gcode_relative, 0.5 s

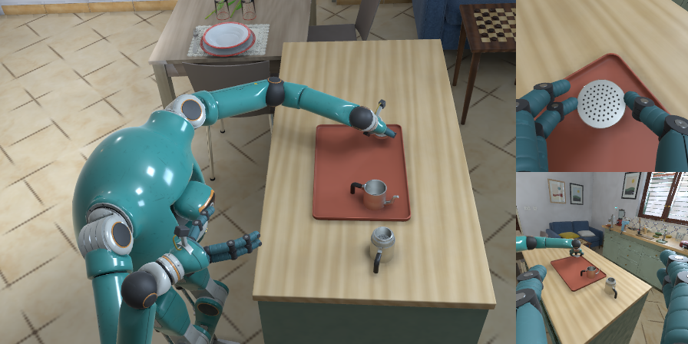R 363 -231 454, 47 88 -7, 88 -46 14, 126, tips 0 -75 146, 12 74 147, -12 74 147. L 567 596 59, 20 67 -72, 92 -39 -10, 57, tips 0 34 146, 12 -44 147, -12 -35 147. Base. Camera 750 -956 1415, -28 65 -70, 95 31 -9

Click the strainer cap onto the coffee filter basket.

T2 G91 G1 X3.6 Y-96.2 Z27.5 A-0.2 B-0.3 C-18.5 S41.7
